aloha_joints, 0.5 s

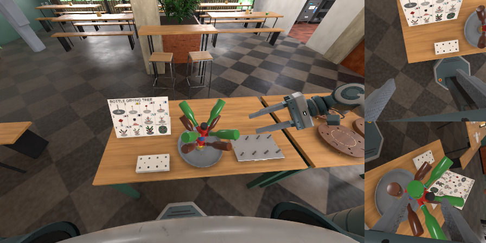R joints 82 93 -88 122 -49 55 -133, 435 -345 410, 17 75 -64, 50 50 71, 68. L joints -9 138 33 101 140 -94 32, 447 357 724, 0 0 -100, 0 -100 0, 128. Torso joints 877. Base. Camera 130 -7 818, 64 -4 -77, -7 -100 0
[-0.158, 2.402, 0.567, 1.770, 2.438, -1.646, 0.553, 1.00, 1.434, 1.626, -1.543, 2.125, -0.855, 0.965, -2.317, 0.53, 0.877, 0.000, 0.000, 0.000]

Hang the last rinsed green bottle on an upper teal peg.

[-0.158, 2.402, 0.567, 1.770, 2.438, -1.646, 0.553, 1.00, 1.457, 1.646, -1.502, 2.106, -0.823, 1.034, -2.313, 0.53, 0.877, 0.000, 0.000, 0.000]
